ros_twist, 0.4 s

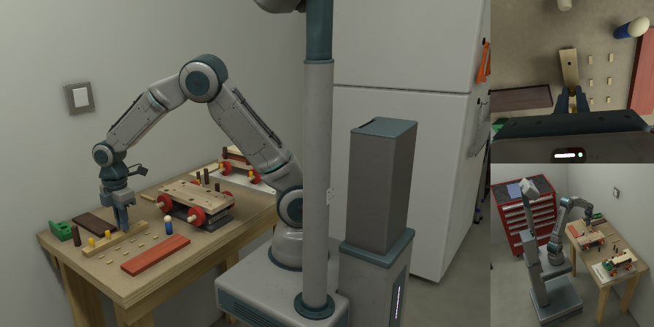R 505 247 41, 0 0 -100, -100 3 0, 13. Base. Camera -415 743 575, 62 -71 -35, -76 -64 -5

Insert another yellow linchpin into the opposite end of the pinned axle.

twist: {linear: {x: 0.000, y: 0.000, z: 0.033}, angular: {x: 0.00, y: 0.00, z: 0.00}}
gripper: {position: 0.000}
cmd_vel: {linear: {x: 0.000, y: 0.000}, angular: {z: 0.000}}
